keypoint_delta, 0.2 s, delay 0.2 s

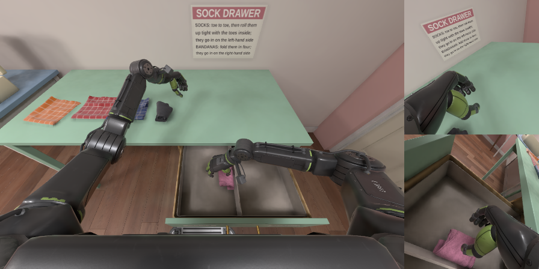R 85 633 247, 19 98 -1, -98 19 7, 58, tips 15 10 124, 21 84 125, 4 83 125, -13 84 122, -27 86 109. L -97 401 585, 37 93 4, -36 18 -92, 29, tips 15 -25 124, 21 -69 125, 4 -69 126, -13 -70 122, -28 -71 109. Base. Head 0 52. Camera 720, 0 79 61, 100 0 0

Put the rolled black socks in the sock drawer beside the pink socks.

R497490498502502500493501500t500500500i500500500m500500500r500500500 L500500500t500499500i500500500m500501500l500500500 B500500500
